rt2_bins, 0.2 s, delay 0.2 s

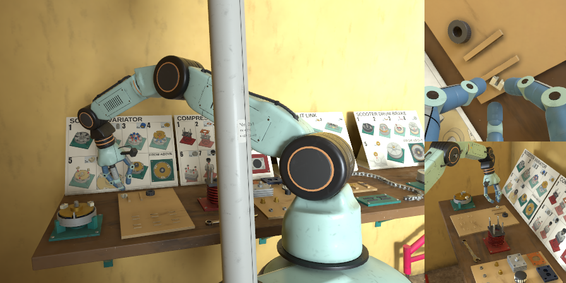R 563 278 64, 9 -30 -95, -28 91 -31, 23, tips 0 -20 147, 17 10 147, -18 10 147. Base. Camera -444 421 411, 88 -42 -20, -43 -90 1

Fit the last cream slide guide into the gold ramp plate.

0 131 125 121 128 128 130 213 128 128 128 128 128 128 128 128 128 128 128 128
